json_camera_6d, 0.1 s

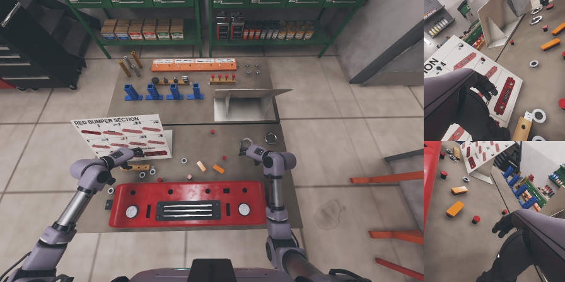R 201 97 791, -1 33 94, -79 -58 20, 82, tips 15 -2 125, 25 95 126, 5 95 126, -11 40 66, -27 37 60. L -391 103 746, 2 34 94, -57 77 -27, 64, tips 15 -8 124, 24 -86 125, 5 -86 125, -11 -40 66, -27 -37 59. Base. Head 0 69. Camera 875, 0 -36 -93
{"right": {"position": [0.201, 0.097, 0.791], "rotation": [-0.618, 0.740, -0.266, -0.786, -0.585, 0.200], "gripper": 0.082, "thumb": [0.015, -0.002, 0.125], "index": [0.025, 0.095, 0.126], "middle": [0.005, 0.095, 0.126], "ring": [-0.011, 0.040, 0.066], "little": [-0.027, 0.037, 0.060]}, "left": {"position": [-0.391, 0.103, 0.746], "rotation": [0.820, 0.533, -0.209, -0.573, 0.773, -0.272], "gripper": 0.064, "thumb": [0.015, -0.008, 0.124], "index": [0.024, -0.086, 0.125], "middle": [0.005, -0.086, 0.125], "ring": [-0.011, -0.040, 0.066], "little": [-0.027, -0.037, 0.059]}, "base": [0.000, 0.000, 0.000], "head": [-0.001, 1.201]}

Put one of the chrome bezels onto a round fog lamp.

{"right": {"position": [0.210, 0.047, 0.811], "rotation": [-0.495, 0.814, -0.303, -0.869, -0.469, 0.160], "gripper": 0.096, "thumb": [0.015, -0.010, 0.123], "index": [0.025, 0.100, 0.126], "middle": [0.005, 0.104, 0.126], "ring": [-0.011, 0.041, 0.066], "little": [-0.027, 0.037, 0.060]}, "left": {"position": [-0.391, 0.103, 0.746], "rotation": [0.820, 0.533, -0.210, -0.573, 0.773, -0.272], "gripper": 0.064, "thumb": [0.015, -0.008, 0.124], "index": [0.024, -0.086, 0.125], "middle": [0.005, -0.086, 0.126], "ring": [-0.011, -0.040, 0.066], "little": [-0.027, -0.038, 0.059]}, "base": [0.000, 0.000, 0.000], "head": [-0.002, 1.201]}
